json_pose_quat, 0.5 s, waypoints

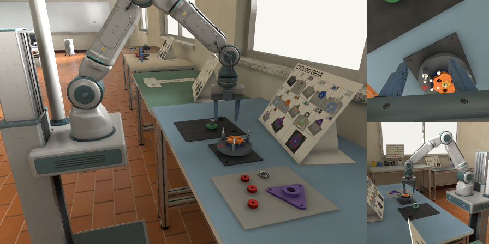R 539 -119 108, 0 -1 -100, 92 -38 1, 62. Base. Camera 150 -956 441, 24 90 -36, 96 -26 -1
{"arm": {"position": [0.539, -0.119, 0.108], "rotation": [0.003, 0.832, 0.555, 0.000], "gripper": 0.062}, "base": [0.000, 0.000, 0.000]}

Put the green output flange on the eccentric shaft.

{"arm": {"position": [0.536, -0.059, 0.081], "rotation": [0.001, 0.709, 0.705, -0.001]}}
